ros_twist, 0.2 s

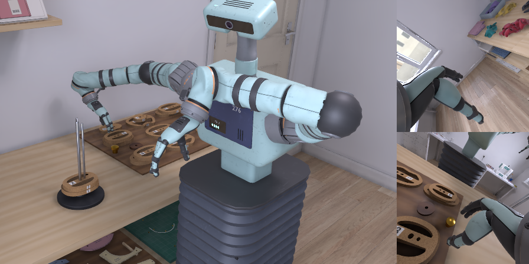R 80 -639 874, -26 5 -97, 18 98 0, 58, tips 13 4 104, 18 74 105, 3 74 105. L 431 118 1156, 0 0 -100, -100 0 0, 81, tips 13 10 103, 18 -89 104, 3 -90 105. Base. Camera 1059 782 1668, -66 -62 -42, -70 71 6

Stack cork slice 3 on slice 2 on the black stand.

right_twist: {linear: {x: -0.124, y: -0.038, z: -0.066}, angular: {x: -0.02, y: -0.03, z: 0.55}}
right_gripper: {position: 0.058}
right_thumb: {thumb_x: 0.000, thumb_y: 0.000, thumb_z: 0.000}
right_index: {index_x: 0.000, index_y: 0.000, index_z: 0.000}
right_middle: {middle_x: 0.000, middle_y: 0.000, middle_z: 0.000}
left_twist: {linear: {x: 0.000, y: 0.000, z: 0.000}, angular: {x: 0.00, y: 0.00, z: 0.00}}
left_gripper: {position: 0.081}
left_thumb: {thumb_x: 0.000, thumb_y: 0.000, thumb_z: 0.000}
left_index: {index_x: 0.000, index_y: 0.000, index_z: 0.000}
left_middle: {middle_x: 0.000, middle_y: 0.000, middle_z: 0.000}
cmd_vel: {linear: {x: 0.000, y: 0.000}, angular: {z: 0.00}}
